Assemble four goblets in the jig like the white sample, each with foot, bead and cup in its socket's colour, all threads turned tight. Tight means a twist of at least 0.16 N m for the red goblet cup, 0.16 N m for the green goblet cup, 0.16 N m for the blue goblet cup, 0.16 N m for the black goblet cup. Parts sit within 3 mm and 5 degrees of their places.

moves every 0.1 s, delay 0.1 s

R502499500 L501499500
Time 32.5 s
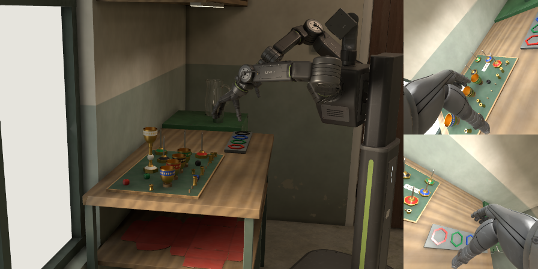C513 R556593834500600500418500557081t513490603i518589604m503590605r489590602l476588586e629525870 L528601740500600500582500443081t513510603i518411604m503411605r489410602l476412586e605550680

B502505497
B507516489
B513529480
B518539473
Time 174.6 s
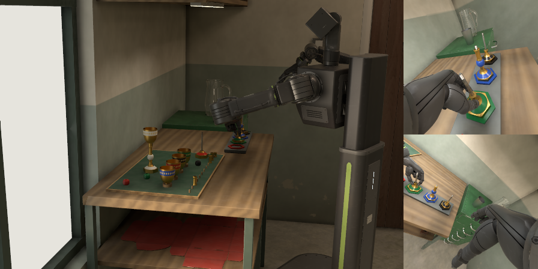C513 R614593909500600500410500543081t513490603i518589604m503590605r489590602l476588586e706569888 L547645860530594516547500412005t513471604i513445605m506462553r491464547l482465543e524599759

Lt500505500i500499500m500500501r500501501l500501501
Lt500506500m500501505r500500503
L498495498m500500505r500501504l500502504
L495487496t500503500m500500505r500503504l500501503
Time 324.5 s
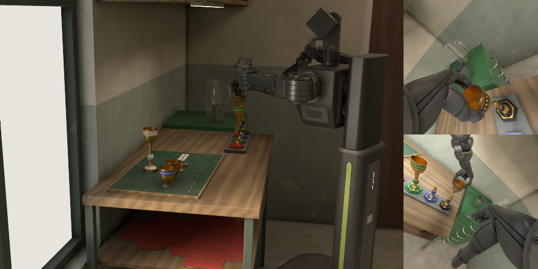C513 R614593909500600500410500543081t513490603i518589604m503590605r489590602l476588586e706569888 L552609907500600500522500402048t513492605i520432605m505431605r492465550l482466546e554572809

hold
Lt501492499i499504500m500504499l500499499
Lt500493499
hold
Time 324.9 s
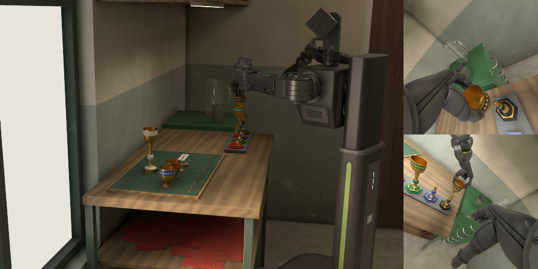C513 R614593909500600500410500543081t513490603i518589604m503590605r489590602l476588586e706569888 L552609907500600500522500402048t513491605i520432605m505431605r492465550l482466545e553572809

Lt500494500i500503500m500502500
Lt500495500i500502500l501501501
Lt500496500m500501500r500501501
Lr500501502l501501502
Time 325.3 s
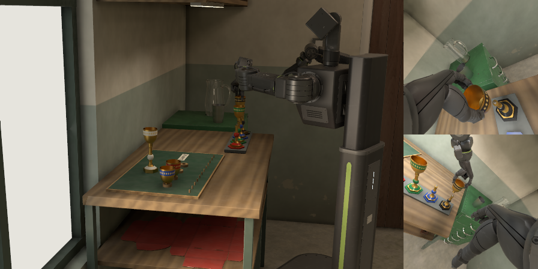C513 R614593909500600500410500543081t513490603i518589604m503590605r489590602l476588586e706569888 L552609907500600500522500402048t513492604i520432605m505431606r492465550l482466545e553572809

hold
L501499498t500495500m500503500l500500501
L506500499e504497503
L511501501
L512502502m500502499r500500499
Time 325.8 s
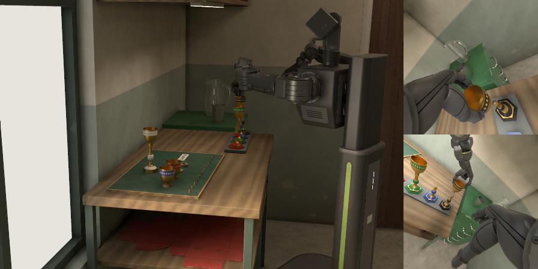C513 R614593909500600500410500543081t513490603i518589604m503590605r489590602l476588586e706569888 L552609907500600500522500402048t513492605i520432605m505431606r492466552l482467547e554572809

L510502501
L506502500
L503503498t500494500i499503500m500503500l500500499
L501503498t500493500
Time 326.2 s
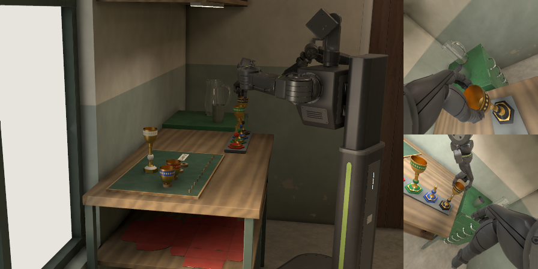C513 R614593909500600500410500543081t513490603i518589604m503590605r489590602l476588586e706569888 L555610908500600500522500402048t513492605i520432605m505431605r492466551l482467547e555572810

L500504498i500504500r500499499l500499499
L500504498m500503499
L500505498
hold
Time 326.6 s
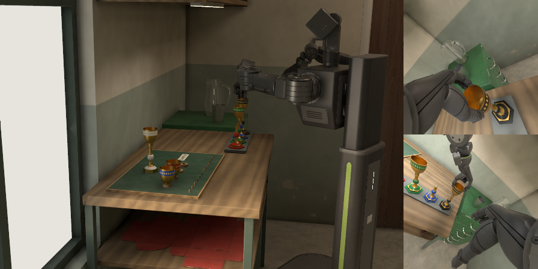C513 R614593909500600500410500543081t513490603i518589604m503590605r489590602l476588586e706569888 L555612908500600500522500402048t513492605i520432606m505431605r492465550l482466546e555573810

hold
L500502498
hold
hold
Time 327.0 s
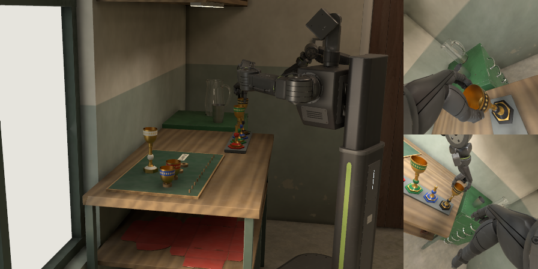C513 R614593909500600500410500543081t513490603i518589604m503590605r489590602l476588586e706569888 L555612908500600500522500402047t512491605i520432606m505431605r492465550l482466546e555573810

Lt501495499i499503499
Lm500502500
Lt501496500
Li500502500m500501500r500501501l501501501
Lt500497500
Lt500497500i500501500r500501502l500501502
hold
L501499498l500500501
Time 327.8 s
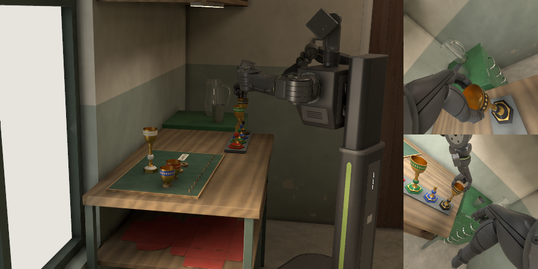C513 R614593909500600500410500543081t513490603i518589604m503590605r489590602l476588586e706569888 L555613908500600500522500402048t513492604i520432605m505431605r492466552l482467547e555573810

L501497498r500500501
L501496498
L501496499i500502500
Lt500496500
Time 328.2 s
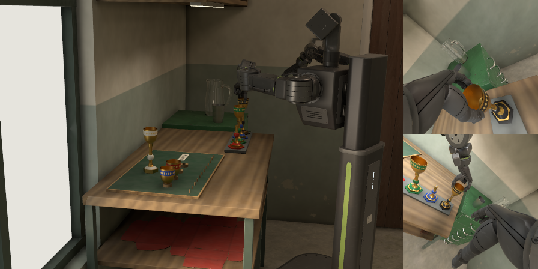C513 R614593909500600500410500543081t513490603i518589604m503590605r489590602l476588586e706569888 L555612908500600500522500402048t513492604i520432605m505431605r492466553l482467548e555573810

L501499498
L501502498
L500504498r500500499
L500505498
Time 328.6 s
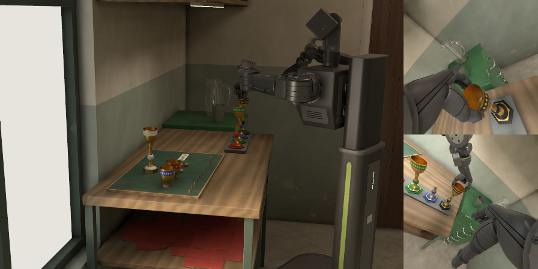C513 R614593909500600500410500543081t513490603i518589604m503590605r489590602l476588586e706569888 L555612908500600500522500402048t513492604i520432605m505431605r492466553l482467548e555573810

hold
hold
Li499502500
hold
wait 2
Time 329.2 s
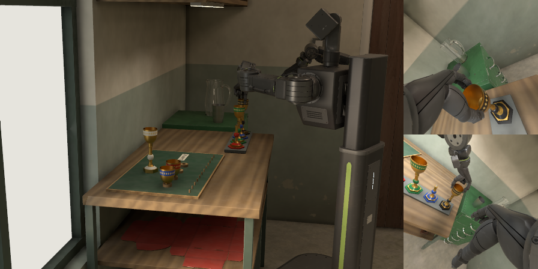C513 R614593909500600500410500543081t513490603i518589604m503590605r489590602l476588586e706569888 L555614908500600500522500402048t513492604i520432605m505431605r492466552l482467548e555574810

hold
Lt500498500i500501500m500501500
L501500498t500499500i500501500m500501500
Lt500501500i500499500m500499500
L500500498t500502500i500498500m500498500
Lt500502500i500497500m500497500
Lt500503500i500497500m500496500
Lt500504500i500494500m500495500r500500501l500500501
Lt500503500r500500502
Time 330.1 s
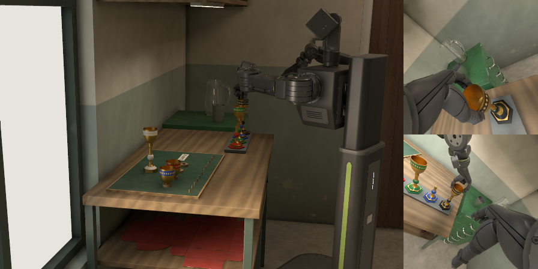C513 R614593909500600500410500543081t513490603i518589604m503590605r489590602l476588586e706569888 L555614908500600500522500402054t513495604i520429605m505428605r492466552l482467548e555574810

Lt500501500i500497500l500500501
Lr500500502l500500501
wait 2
L500490498l501500501
L500481497
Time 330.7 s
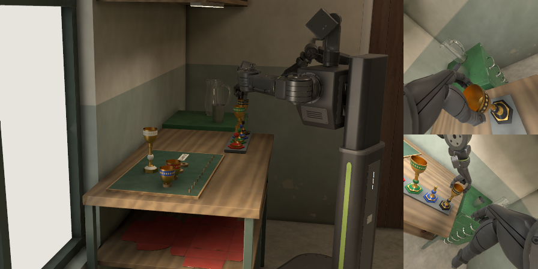C513 R614593909500600500410500543081t513490603i518589604m503590605r489590602l476588586e706569888 L555614908500600500522500402060t512497604i520424605m505425605r492466555l482467549e555574810

L496473492
L491473486t500503500i500498500m500497500e487483491
L482479474500498500500t500504500i500496500m500496500e472485480
L472486463500496500500
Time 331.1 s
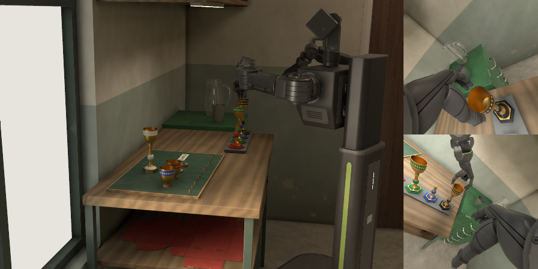C513 R614593909500600500410500543081t513490603i518589604m503590605r489590602l476588586e706569888 L554607907500600500522500402061t512498604i520424605m505424605r492466555l482467550e553571809

L465492451500493500500
L460495444500491500500
L458497440500490500500
L457498438500489500500e459499444
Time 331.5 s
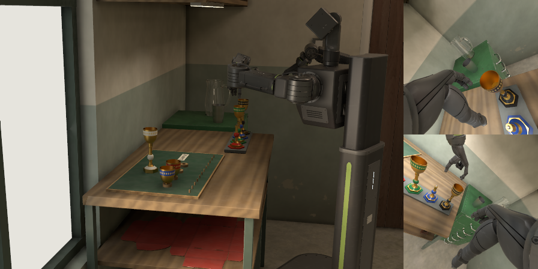C513 R614593909500600500410500543081t513490603i518589604m503590605r489590602l476588586e706569888 L545604894499600501528501404068t512501604i520421605m505421605r492466555l482467550e539568797

L458499437499489499500e464499442
L459500436499489499500e469499442
L460502435499489499500e474500443
L461503435499489499500
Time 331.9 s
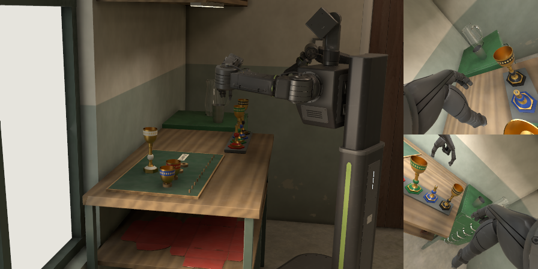C513 R614593909500600500410500543081t513490603i518589604m503590605r489590602l476588586e706569888 L531603875499600501539501408068t512501604i520421605m505421605r492466555l482467550e526568779

L462504434499489499500
L463504434499489500500
L464504433499489500500
L465504433499489500500e494503439
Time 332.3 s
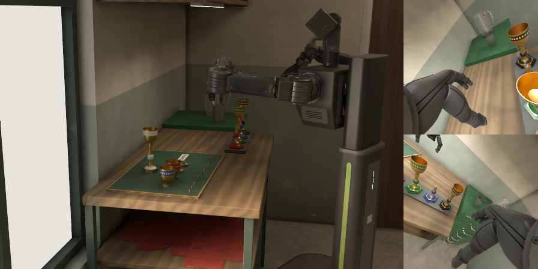C513 R614593909500600500410500543081t513490603i518589604m503590605r489590602l476588586e706570888 L519604855500600501550501413068t512501604i520421605m505421605r492466555l482467550e520569759

L466504432499489499500e498502439
L467505432499489499500e502501439
L469505431499489499500
L470505431499489500500
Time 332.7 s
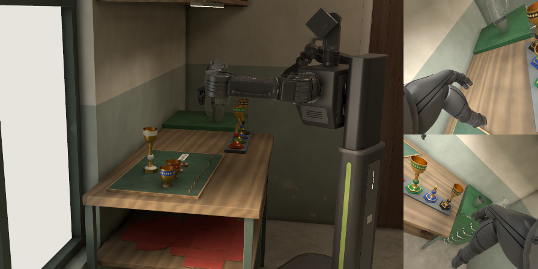C513 R614593909500600500410500543081t513490603i518589604m503590605r489590602l476588586e706569888 L508606835500600501560501420068t512501604i520421605m505421605r492466555l482467550e518570740

L471504431499489500500
L472504430500489500500
L473504430500489500500
L474504429500489500500
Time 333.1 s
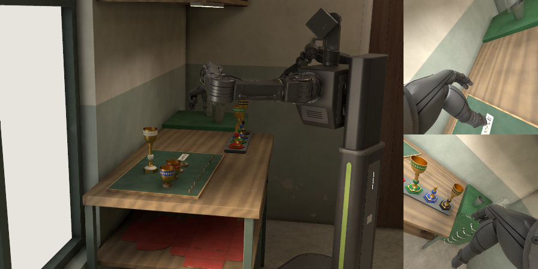C513 R614593909500600500410500543081t513490603i518589604m503590605r489590602l476588586e706569888 L498607813500600500569500427068t512501604i520421605m505421605r492466555l482467550e522571721

L476504429499489500500
L477504429499489500500
L478504429499489500500
L479504429499489500500
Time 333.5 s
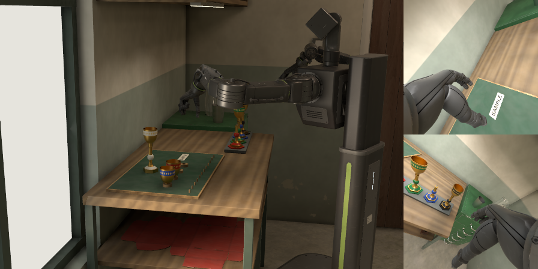C513 R614593909500600500410500543081t513490603i518589604m503590605r489590602l476588586e706569888 L491608794500600501576501435068t512501604i520421605m505421605r492466555l482467550e530573703

L481504428499489500500
L482504428500489500500
L483504428500489500500
L484504428500489500500
